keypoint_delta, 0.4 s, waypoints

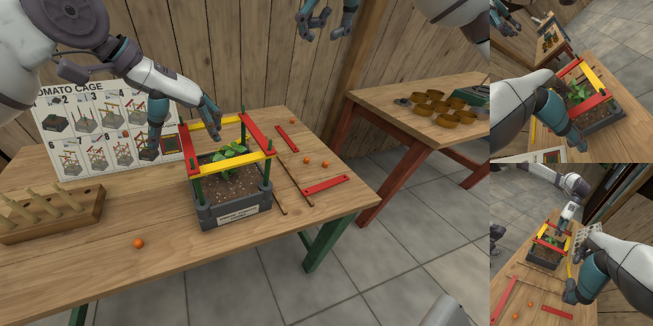R 182 99 533, 0 100 0, -98 0 -22, 24, tips 24 28 133, 25 89 135, 9 55 92. L -133 255 357, -7 99 7, -93 -4 -37, 117, tips 22 13 152, 33 -126 155, 9 -121 155. Base. Head -32 43. Camera 493, 0 68 73, 100 0 0

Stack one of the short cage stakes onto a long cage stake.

R500500500504500501495500499t500499500i500500499m500500500 L499490500507500503493500497t500492501i501502500m500502500 B500500500 E501500
